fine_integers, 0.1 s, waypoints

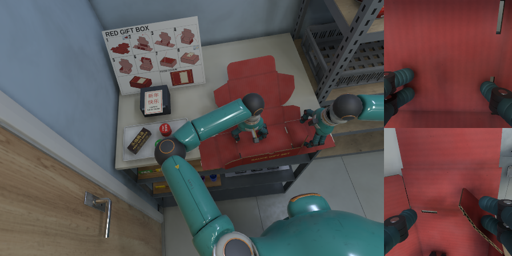R 441 -104 68, 20 15 -97, -98 -5 -21, 68, tips 0 -43 145, 12 41 146, -12 44 147. L 472 96 18, 0 -3 -100, -1 100 -3, 71, tips 0 44 145, 12 -44 146, -12 -45 146. Base. Camera 42 249 929, 48 7 -87, -8 -99 -12
44070,-10414,6838,-21164,19730,-581,6799,0,-4257,14533,1151,4111,14648,-1152,4393,14696,47243,9604,1756,-206,31368,-448,7121,0,4395,14515,1152,-4420,14591,-1151,-4451,14595,0,0,0

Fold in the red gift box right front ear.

45748,-7990,6307,-21855,20372,724,6624,0,-4238,14534,1152,4063,14628,-1151,3980,14640,47079,9840,684,-154,31461,-143,6998,0,4443,14542,1152,-4327,14693,-1151,-4323,14621,-16,28,3
